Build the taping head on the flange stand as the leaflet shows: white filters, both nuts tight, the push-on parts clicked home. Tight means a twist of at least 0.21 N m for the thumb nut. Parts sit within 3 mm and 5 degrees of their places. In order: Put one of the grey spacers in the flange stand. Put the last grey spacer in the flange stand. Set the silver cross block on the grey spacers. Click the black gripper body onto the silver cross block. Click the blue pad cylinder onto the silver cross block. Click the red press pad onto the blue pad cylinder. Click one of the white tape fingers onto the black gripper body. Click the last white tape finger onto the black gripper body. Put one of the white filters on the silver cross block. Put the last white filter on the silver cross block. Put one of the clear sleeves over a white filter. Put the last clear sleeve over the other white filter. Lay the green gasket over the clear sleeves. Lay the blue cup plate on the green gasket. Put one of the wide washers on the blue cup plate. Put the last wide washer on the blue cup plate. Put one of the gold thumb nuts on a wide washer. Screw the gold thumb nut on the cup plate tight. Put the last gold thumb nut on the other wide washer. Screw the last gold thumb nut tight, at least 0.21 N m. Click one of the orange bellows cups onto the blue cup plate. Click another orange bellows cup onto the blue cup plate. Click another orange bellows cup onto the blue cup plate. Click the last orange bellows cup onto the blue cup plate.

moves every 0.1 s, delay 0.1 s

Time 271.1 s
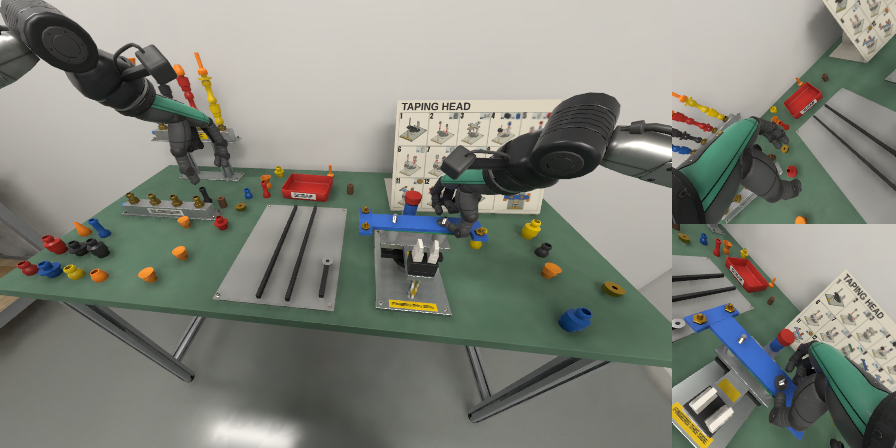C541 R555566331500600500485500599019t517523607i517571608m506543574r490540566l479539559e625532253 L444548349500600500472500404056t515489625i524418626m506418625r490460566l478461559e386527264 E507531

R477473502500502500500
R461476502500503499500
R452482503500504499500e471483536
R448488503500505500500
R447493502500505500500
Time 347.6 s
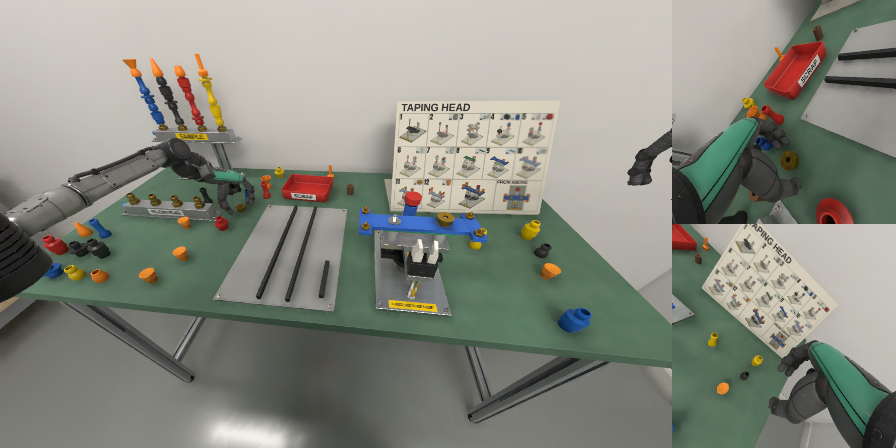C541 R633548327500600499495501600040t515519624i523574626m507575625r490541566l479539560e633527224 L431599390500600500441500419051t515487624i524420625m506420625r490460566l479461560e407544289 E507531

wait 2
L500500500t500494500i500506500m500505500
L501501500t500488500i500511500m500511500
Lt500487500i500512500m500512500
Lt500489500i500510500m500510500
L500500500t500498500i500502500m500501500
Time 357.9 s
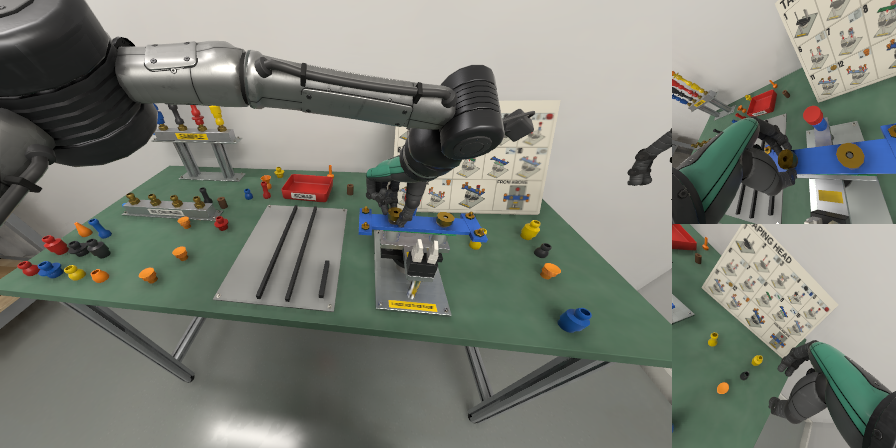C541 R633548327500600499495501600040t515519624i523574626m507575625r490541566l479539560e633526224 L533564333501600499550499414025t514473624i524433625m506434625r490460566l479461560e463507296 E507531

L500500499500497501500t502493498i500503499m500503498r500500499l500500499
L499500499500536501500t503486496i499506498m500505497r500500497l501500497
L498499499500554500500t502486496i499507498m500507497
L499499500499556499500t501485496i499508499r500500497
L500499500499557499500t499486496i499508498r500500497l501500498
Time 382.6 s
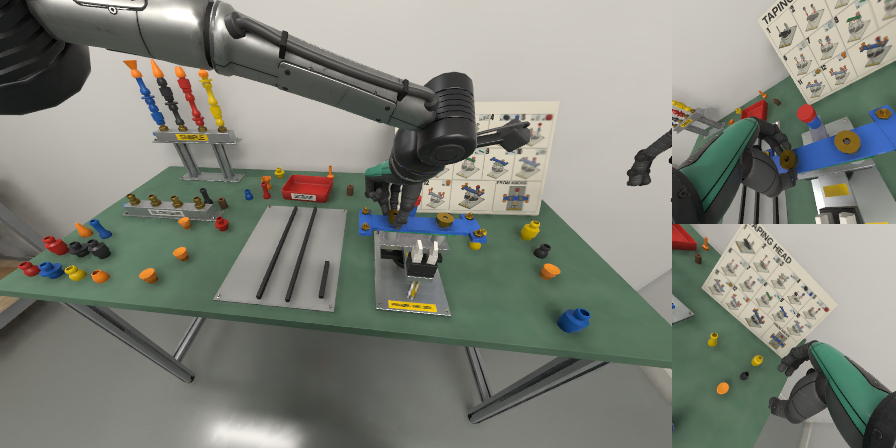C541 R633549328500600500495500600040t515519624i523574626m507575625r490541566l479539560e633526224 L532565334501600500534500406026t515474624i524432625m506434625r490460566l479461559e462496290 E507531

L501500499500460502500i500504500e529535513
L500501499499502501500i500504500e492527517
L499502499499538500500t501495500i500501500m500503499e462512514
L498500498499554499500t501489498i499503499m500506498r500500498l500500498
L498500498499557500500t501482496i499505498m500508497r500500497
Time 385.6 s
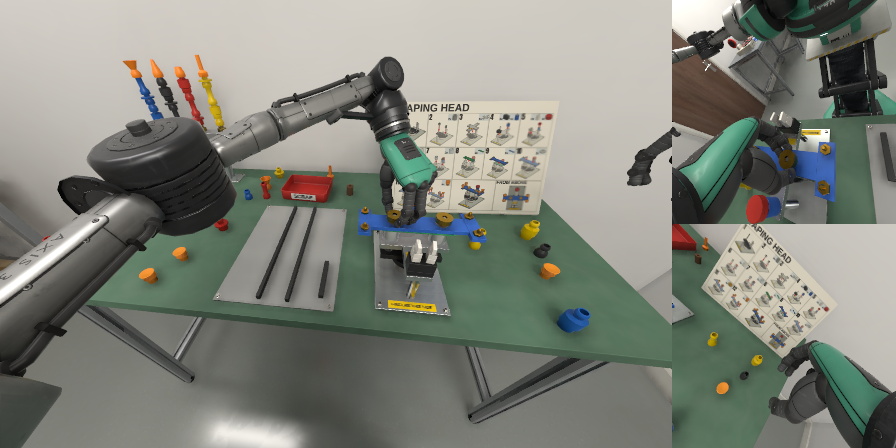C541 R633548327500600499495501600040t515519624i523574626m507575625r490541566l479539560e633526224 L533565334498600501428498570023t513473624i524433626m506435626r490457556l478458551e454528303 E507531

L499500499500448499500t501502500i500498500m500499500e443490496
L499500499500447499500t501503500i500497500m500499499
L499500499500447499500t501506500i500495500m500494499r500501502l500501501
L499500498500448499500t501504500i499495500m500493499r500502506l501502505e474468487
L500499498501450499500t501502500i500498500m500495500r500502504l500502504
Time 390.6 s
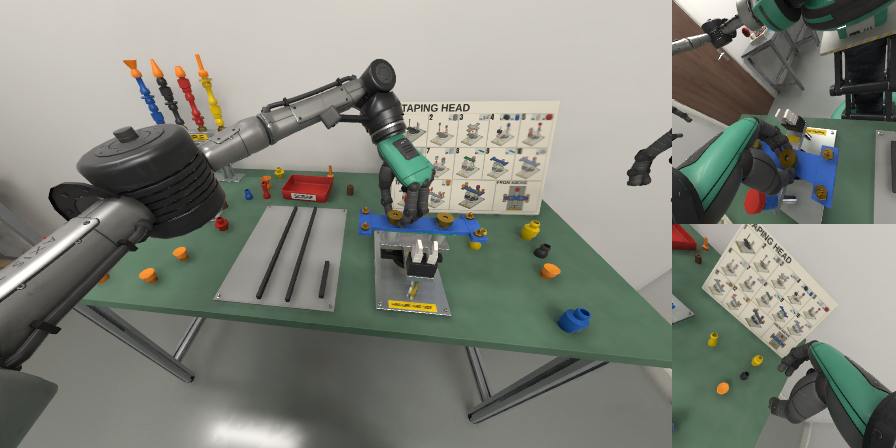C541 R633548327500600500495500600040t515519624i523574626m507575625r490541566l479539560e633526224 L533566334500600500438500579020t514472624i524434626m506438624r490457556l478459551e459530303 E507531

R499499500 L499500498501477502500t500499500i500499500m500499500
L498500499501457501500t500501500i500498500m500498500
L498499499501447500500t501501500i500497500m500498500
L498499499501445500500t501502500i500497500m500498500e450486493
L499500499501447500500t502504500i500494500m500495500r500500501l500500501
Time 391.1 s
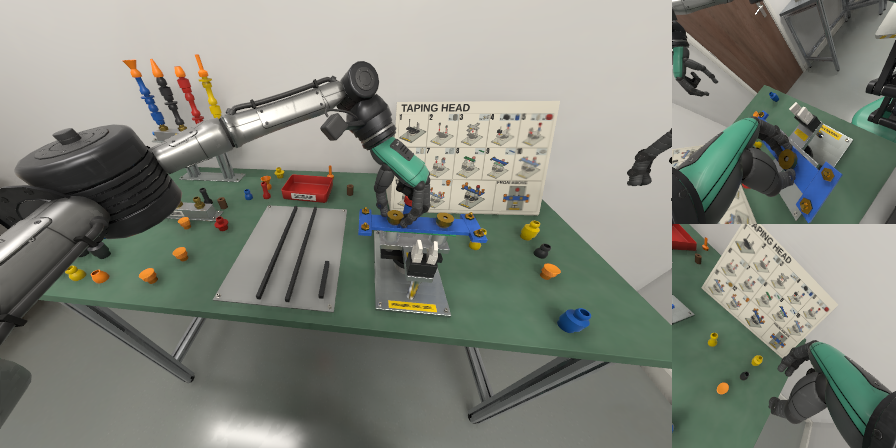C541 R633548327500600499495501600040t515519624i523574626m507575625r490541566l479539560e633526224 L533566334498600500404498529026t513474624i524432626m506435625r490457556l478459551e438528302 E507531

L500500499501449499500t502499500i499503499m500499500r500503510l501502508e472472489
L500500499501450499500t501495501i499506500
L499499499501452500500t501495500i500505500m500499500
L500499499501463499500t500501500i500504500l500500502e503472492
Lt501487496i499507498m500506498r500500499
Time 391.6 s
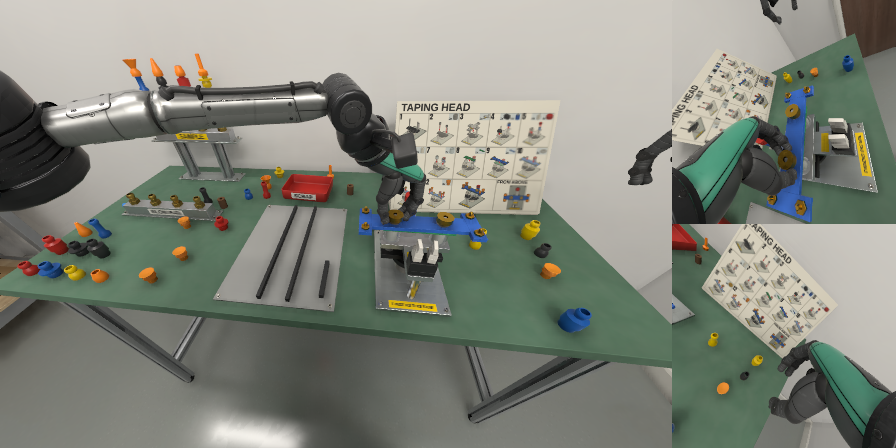C541 R633548327500600500495501600040t515519624i523574626m507575625r490541566l479539560e633526224 L533565334499600500420499440025t515473625i524434626m506431625r490460566l479461559e431513297 E507531

Lt503473490i498513495m499514495r500500497l500500498
L499500501500502501500t503475492i498511496m500512496
Lt503475491i498511496r500500497l501500497
L499499501500502500500t503472489i497513495m500512495r500500497
L500499501499502500500t503468487i497515495m499514495l501499498
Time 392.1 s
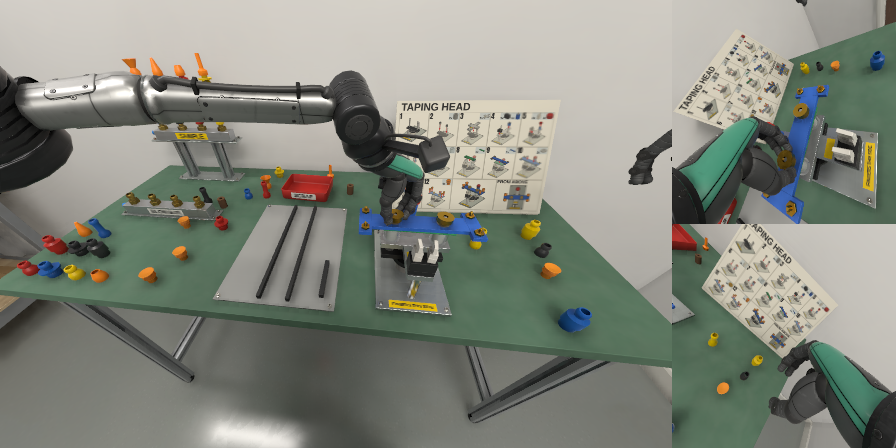C541 R633548327500600500495500600040t515519624i523574626m507575625r490541566l479539560e633526224 L533565333499600500421499439021t515471624i524436625m506434624r490460562l479461556e431512297 E507531

Lt504465484i497517493m499516493r500500497l500500498
Lt504464483i497518493m500517493l500500498
Lm500516493r500499497l500500498
Ll500499498
L500499501500504500500
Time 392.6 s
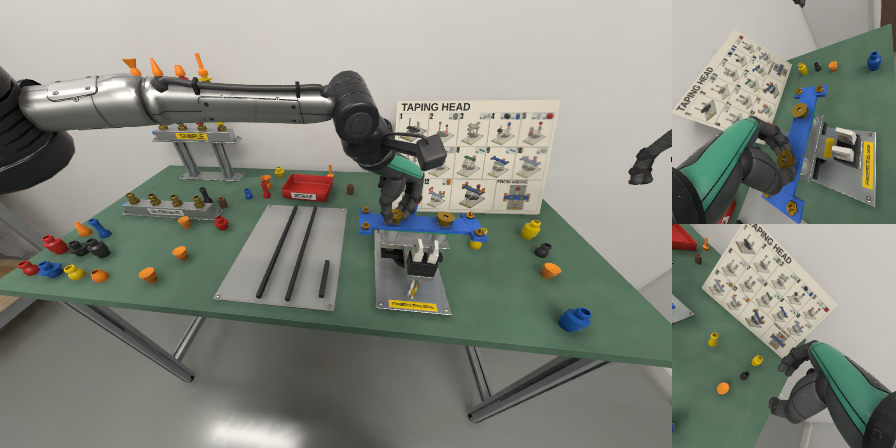C541 R633548327500600500495500600040t515519624i523574626m507575625r490541566l479539560e633526224 L533565333499600499420499440019t515470624i524436625m505435624r490460558l479460553e431512297 E507531

L500499501500511500500r500499498l500499498
L500499501500516499500
L500499501500518499500
L500499500500519500500t500464483r499498499l500499499
L501499500499519500500
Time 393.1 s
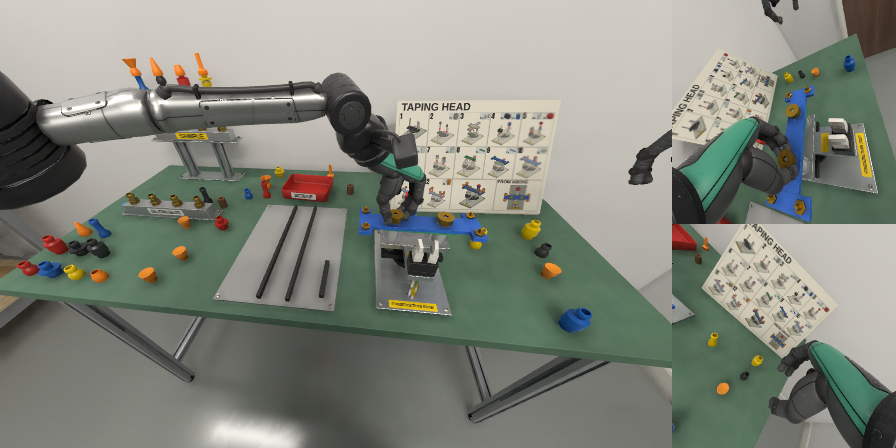C541 R633548327500600499495501600040t515519624i523574626m507575625r490541566l479539560e633526224 L533565334499600500406499466019t520470624i523435625m505436624r490458556l478458551e430518298 E507531

L501499500499519500500e505510504
L501499500500518499500t496465483
L501499500500518499500
L501499500499519500500t492465483
L501499500499516500500
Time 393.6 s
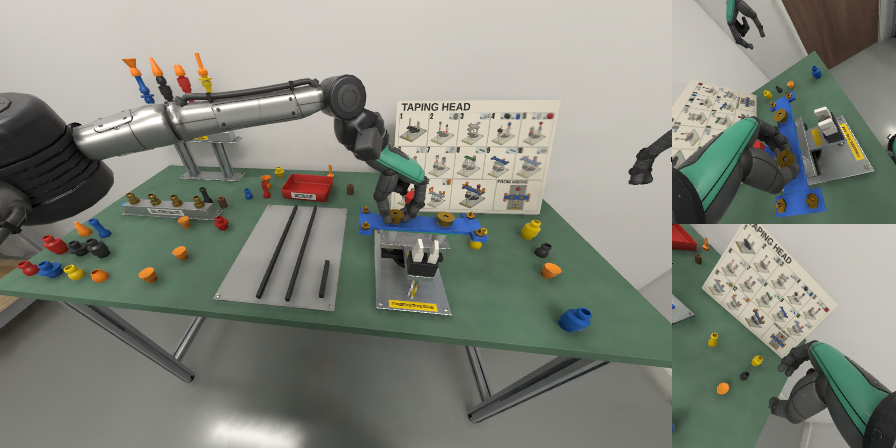C541 R633548327500600500495500600040t515519624i523574626m507575625r490541566l479539560e633526224 L533565334499600500400499495017t523469623i523436625m505438624r490457556l478458551e433524300 E507531

L501499500500512500500t489466484i498519493m501513494
L501499500500508500500
L501499500500507500500t488466483
L500499500500507500500
L500499500500507500500t487465483i499518494
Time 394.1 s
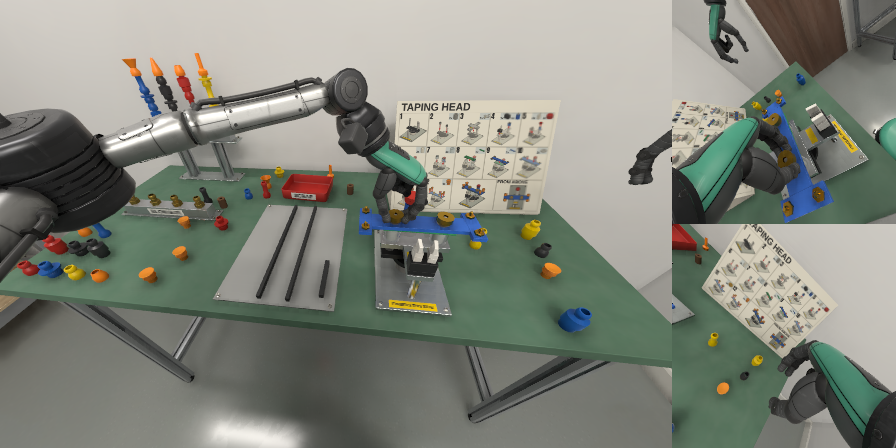C541 R633548327500600500495500600040t515519624i523574626m507575625r490541566l479539560e633526224 L533565334499600500400499510017t523469623i523436625m506437624r490457556l478458551e435526301 E507531

L501499500500506500500
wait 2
Lt487465483i497516494m500513494
hold
L500500500500500500500
hold
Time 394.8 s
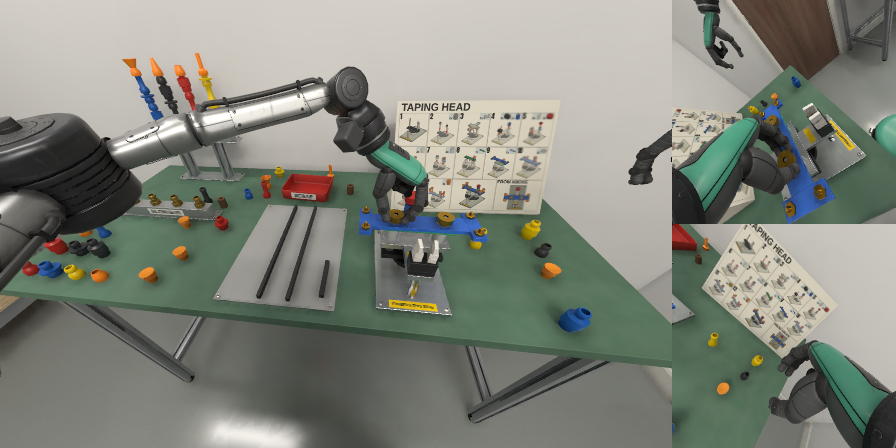C541 R633548327500600500495500600040t515519624i523574626m507575625r490541566l479539560e633526224 L533565334500600500401500514017t522469623i524436625m506437624r490457556l478458551e436527302 E507531

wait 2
L501499501t495478492i499510497m500508497
L501499501500500500500t498496499i500502499m500502499
L501499501500499500500t500501500i500499500m500499500
L500499501500498501500t499501500i500498500m500498500
L500499500500498501500t498501500i500498500m500497500
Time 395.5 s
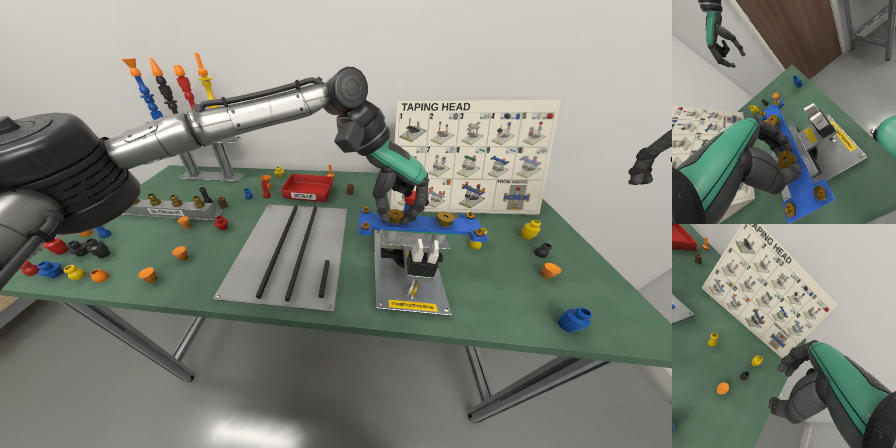C541 R633548327500600499495501600040t515519624i523574626m507575625r490541566l479539560e633526224 L533565334499600500401499511022t524472624i524435625m506436624r490457556l478458551e436527301 E507531

L500500500500495500500i500499500m500499500
L500500500500478500500t497506499i500495500m500495500r500501501l500501501
L499500500501459500500t491502500i499501500m501499501r500503510l501503509e483474491
L499499499501451500500i499504500m501502501
L499499498501451500500t495502501i499504500m500503501r500501508
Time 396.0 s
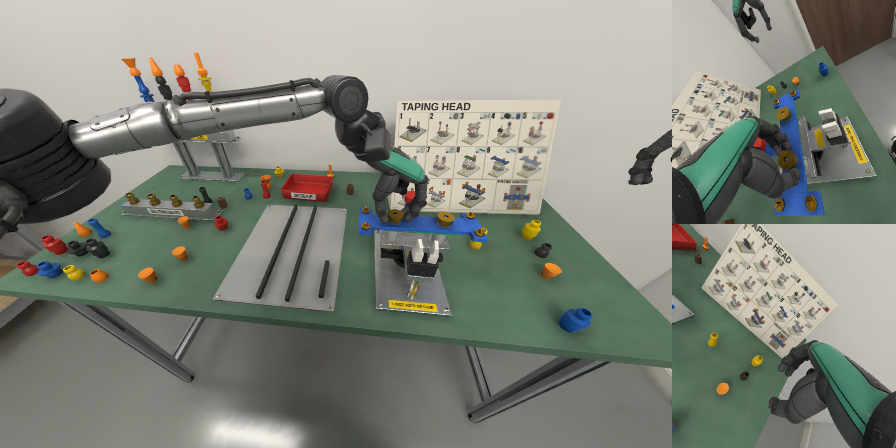C541 R633548327500600499495501600040t515519624i523574626m507575625r490541566l479539560e633526224 L533565334499600500411499455027t515475624i524434625m507434625r490460565l479461559e430518298 E507531

L500499499501466500500i500499500m500504500
Lt500495499i499502499m500502499
Lt501480495i499509498m500507497r500500498l500500498
L499500500500502500500t503467488i498516495m499513494r500500497l501500497
L500500499500503500500t503469488i498515495m499514494
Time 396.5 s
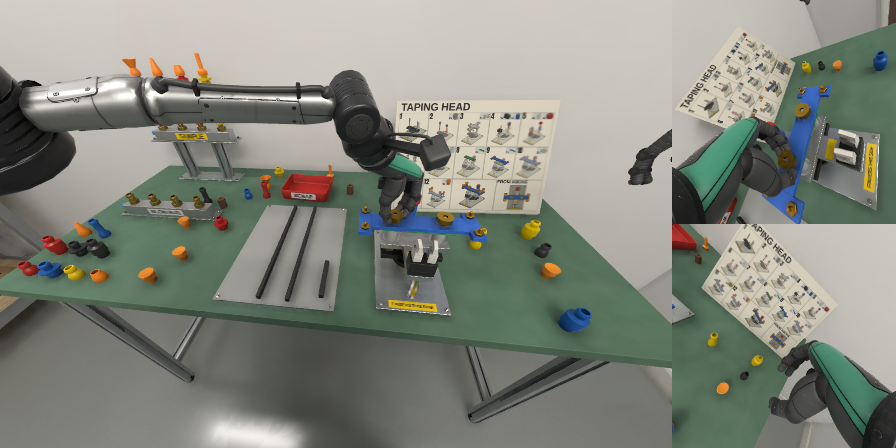C541 R633548327500600499495501600040t515519624i523574626m507575625r490541566l479539560e633526224 L533565334499600500421499439020t515471623i524435625m506437624r490460564l479461557e431512297 E507531

L500500499500503500500t503475491i498514495m499512495r500500497l501499497
Lr500500497
Li498515495l500500498
Lm500511496r500499497l500500498
hold
Lr500499497l500499498
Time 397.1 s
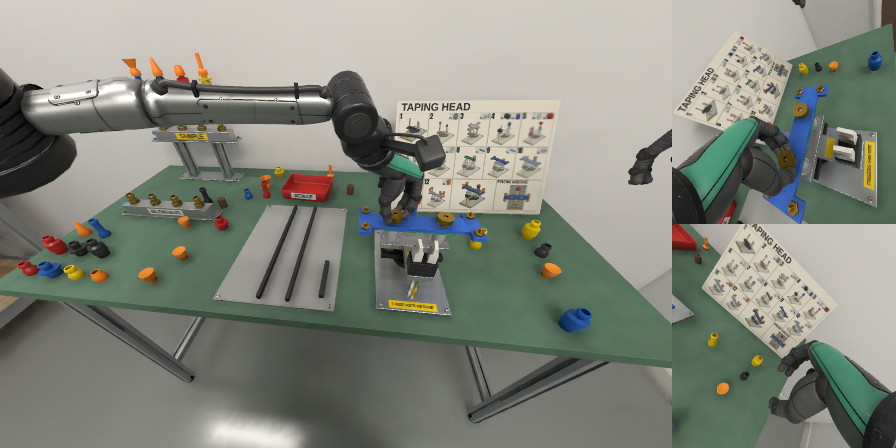C541 R633548327500600499495501600040t515519624i523574626m507575625r490541566l479539560e633526224 L532565334499600500420499440020t515471624i524435625m506437624r490459560l479460554e431513297 E507531

hold
L500500499500502500500
L501499500500509500500t503474490r500499498l500499498
L501499500499515500500t503470488i498517494m500513494e498507503
L500500499499518500500t503466485i498519493m500514493r500499499
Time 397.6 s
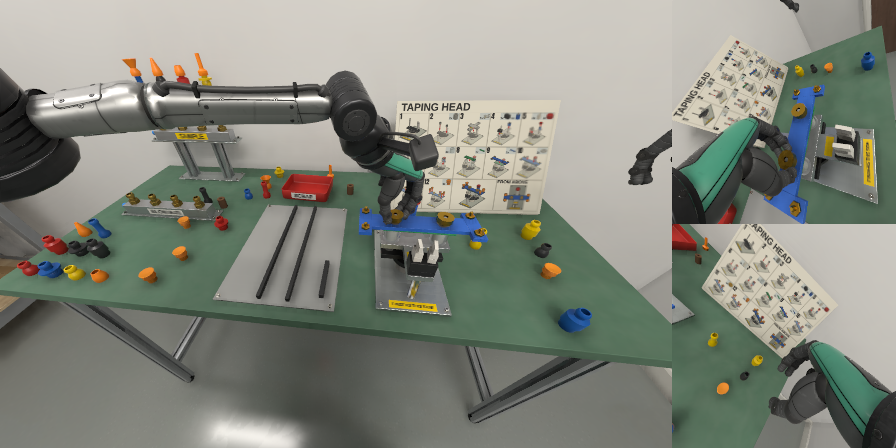C541 R633548327500600499495501600040t515519624i523574626m507575625r490541566l479539560e633526224 L533565334499600500414499450020t517472624i523435625m506438624r490458556l478459551e431515297 E507531

L501500499500519500500t502464484i497521493m500515493r500499499
L501499498500519499500t500464484i497521492
L501499497499519499500t498464484m499513494
L501500497499519500500m499512494
L501500497500517500500t495464484
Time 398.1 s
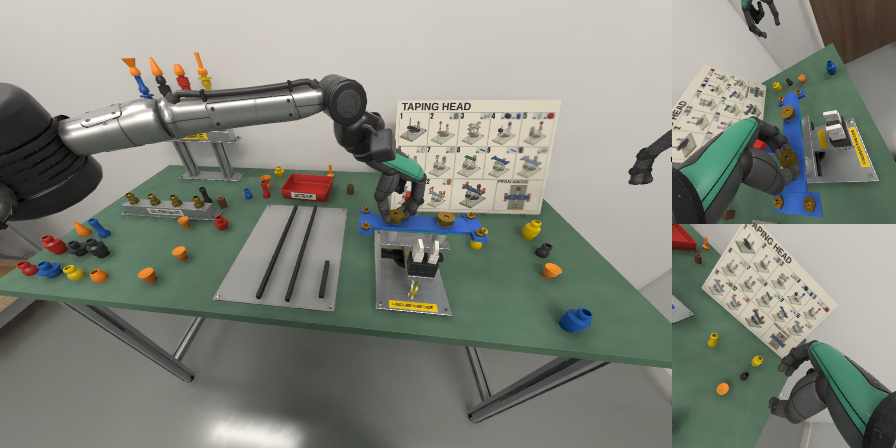C541 R633548327500600499495501600040t515519624i523574626m507575625r490541566l479539560e633526223 L533565334499600500402499480018t522471624i523435625m505440623r490457556l478459551e431522299 E507531

L501499497500513500500
L501499497500509500500t492466484
L502499497500508500500
L502499497500507500500t490466484i497522491m501511495e504501501
L501499497500507500500
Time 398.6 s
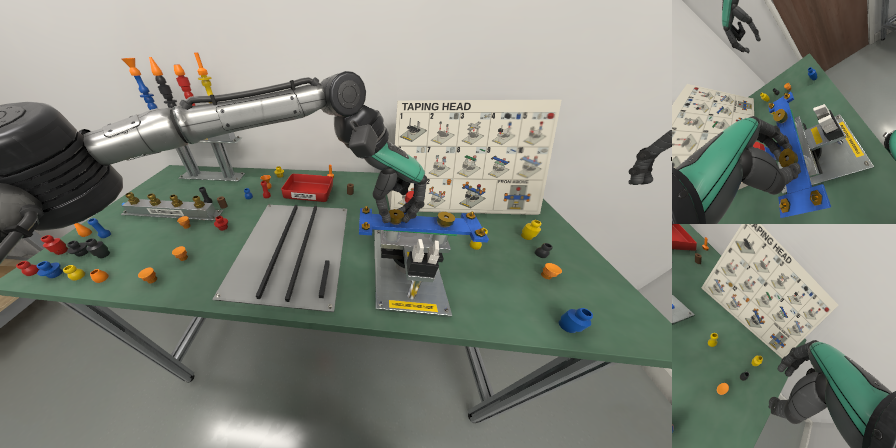C541 R633548327500600499495501600040t515519624i523574626m507575625r490541566l479539560e633526224 L533565334499600500400499496017t523470624i524435625m505441623r490457556l478459551e433525300 E507531

L501499497500508500500t489466483m501510495
L501499497500508500500
L502499497500507500500t488466484
L502499497500507500500
L502499497500508500500t486466484
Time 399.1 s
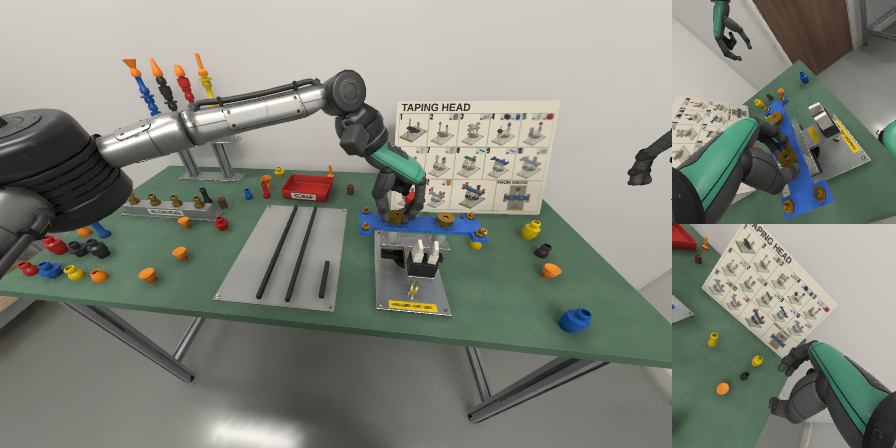C541 R633548327500600499495501600040t515519624i523574626m507575625r490541566l479539560e633526224 L533566334500600500400500506017t523470623i525435625m505441623r490457556l478459551e435526301 E507531

L501499497500508500500
L501499497500507500500
hold
hold
L501499498t493468486i496519493m501510496
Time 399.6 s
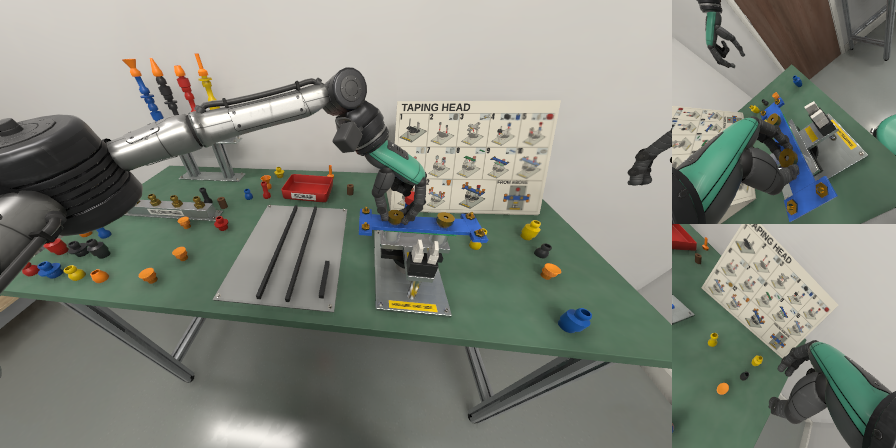C541 R633548327500600499495501600040t515519624i523574626m507575625r490541566l479539560e633526224 L533566334500600500401500513017t521470624i525435625m505441623r490457556l478459551e436527301 E507531

L500499499t495485495i498509497m501504498
Lt500501500i501500500m500499500
Li500499500
Lt499502500i500499500m500498500
Lt498501500i500498500m500497500
Lt499503500i500497500m500495500
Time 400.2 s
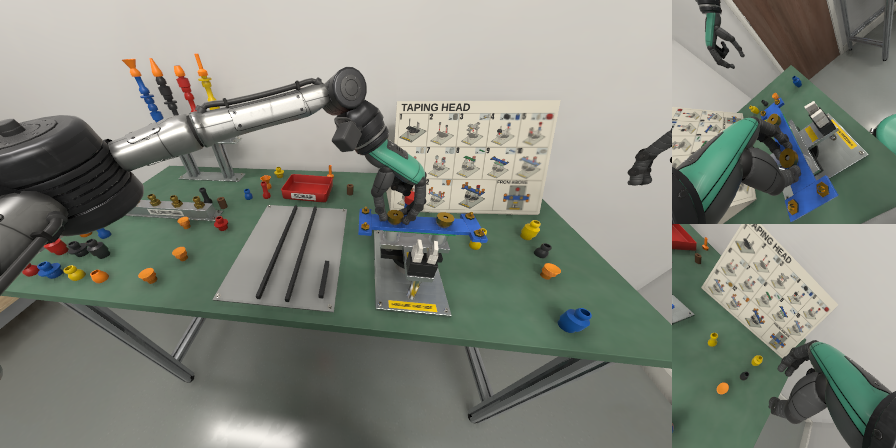C541 R633548327500600499495501600040t515519624i523574626m507575625r490541566l479539560e633526224 L533565335500600500401500514024t521473624i525432625m504437624r490457556l478459551e436527302 E507531

Lt496509500i499492500m501488501r500500503l500501504
L500499499500500501500t494509500i499494500m501487501r500501503l500501503
Lt495505500i499497500m502491501r500502507l501502506
Li499500500m501497501r500501504l501501503
Lm501501500
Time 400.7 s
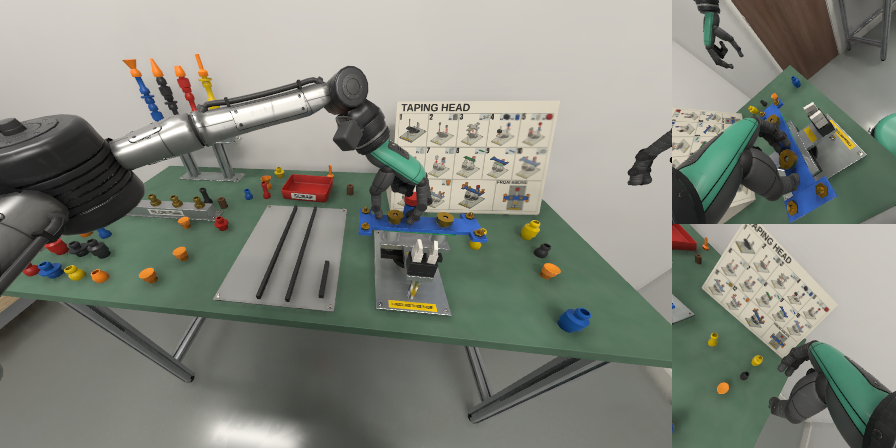C541 R633548327500600499495501600040t515519624i523574626m507575625r490541566l479539560e633526224 L533565334499600500401499515041t516481624i524426625m506425625r490459562l479461556e436527302 E507531

L500498500t499502500i500497500m500498500r500500502l500500502
L499488500500499500500i500497500l500501502
L496478501500498500500r500500502l500500502e498488498
L481475502500494500500r500500502l500500502e483486494
L464479502500490500500e466490489
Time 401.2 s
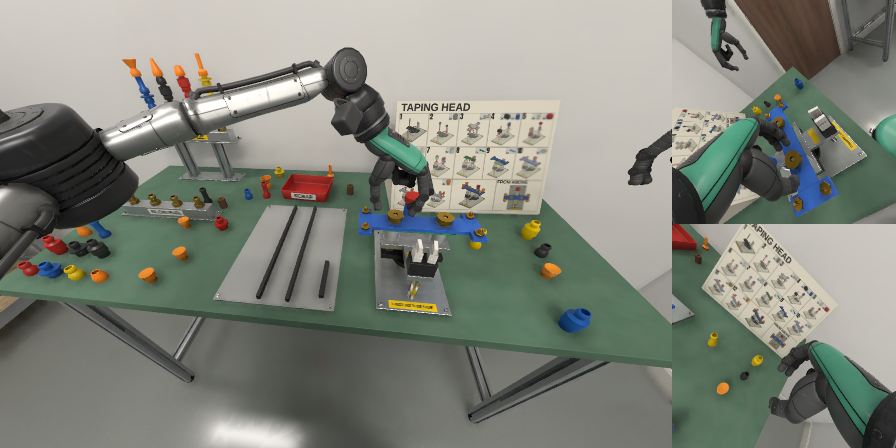C541 R633548327500600499495501600040t515519624i523574626m507575625r490541566l479539560e633526224 L530558335499600500401499511045t515483624i524423625m506423625r490459564l478461559e434523300 E507531

L451488503500488500500e456496485
L447498503500487500500r500501501e453500481
L446507503499487500500e453506478
L447509503499487500500e457505476
L447510503500487501500
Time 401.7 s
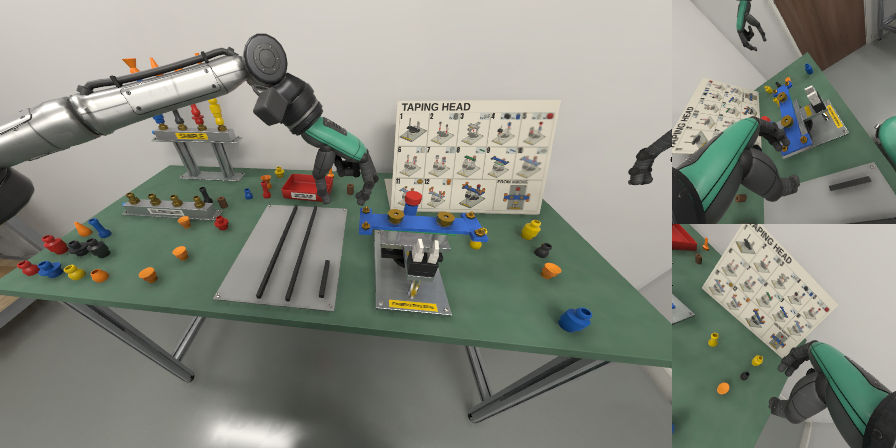C541 R633548327500600500495500600040t515519624i523574626m507575625r490541566l479539560e633526224 L503557336500600500401500487045t515483624i524423625m506423625r490460566l478461560e410524290 E507531

L447512503500487501500
L447512503500487500500
L448514503499488500500
L448514503499488501500
L448515504500487501500e476508469
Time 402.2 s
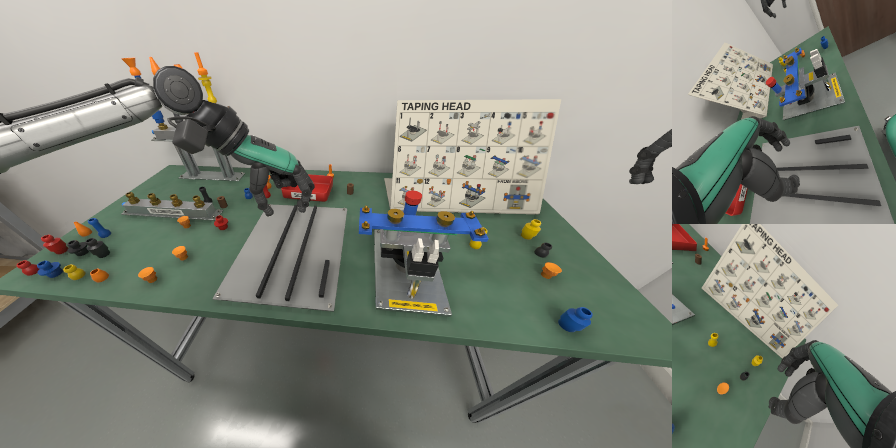C541 R633548327500600500495500600040t515519624i523574626m507575625r490541566l479539560e633526224 L475564338500600499406500465045t515483624i524423625m506423625r490460566l478461560e392529274 E507531

L448515504500487500500e477506466
L449516503500487500500
L449516503500487501500
L449518503500487501500
L449517503500488500500
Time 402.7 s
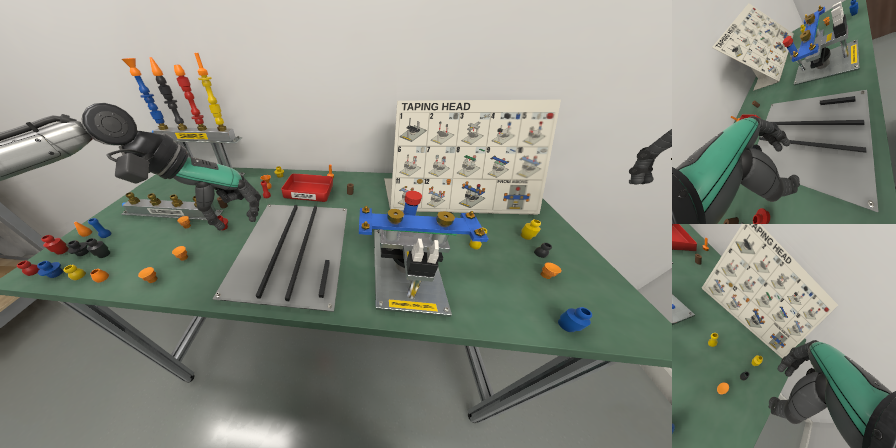C541 R633548327500600500495500600040t515519624i523574626m507575625r490541566l479539560e633526224 L448573340500600500418500443045t515483624i524423625m506423625r490460566l478461560e382534257 E507531

L449517503500488500500
L449518503500487501500
L450520503500487501500
L452520503500488500500
L456520503500489500500
